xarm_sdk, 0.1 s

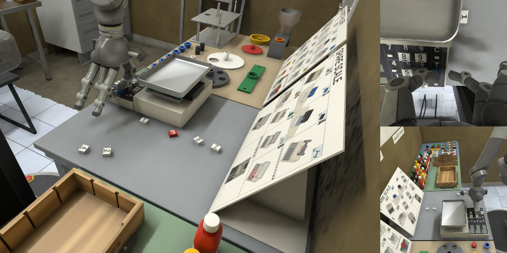R 348 306 45, 1 -3 -100, 7 -100 3, 17, tips 0 -20 153, 30 125 157, 0 20 160, -30 124 157. Camera 847 -178 470, -35 69 -63, 86 50 7
arm.set_servo_cartesian([347.6, 306.3, 44.8, 178.1, -0.5, 4.3])
arm.set_gripper_position(95)
arm.move_thumb(0.0, -20.0, 152.8)
arm.move_index(30.3, 124.7, 156.9)
arm.move_middle(0.0, 20.3, 160.3)
arm.move_ring(-30.3, 124.3, 157.1)

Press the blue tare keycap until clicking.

arm.set_servo_cartesian([348.0, 301.2, 35.7, 176.9, -0.2, 4.0])
arm.set_gripper_position(139)
arm.move_thumb(0.0, -28.0, 162.8)
arm.move_index(30.3, 124.8, 156.8)
arm.move_middle(0.0, 22.3, 160.3)
arm.move_ring(-30.3, 124.2, 157.3)
